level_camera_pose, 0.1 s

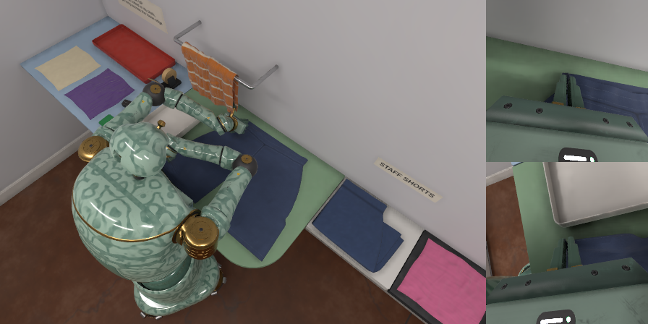R -361 1075 665, -42 86 29, 66 7 75, 6. L 4 1104 875, 48 65 59, 75 4 -66, 5. Base. Camera 1129, 0 86 51, 100 1 0
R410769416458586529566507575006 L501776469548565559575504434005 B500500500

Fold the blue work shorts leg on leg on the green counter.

R412763414455585527566511575007 L501774468547565560575507435000
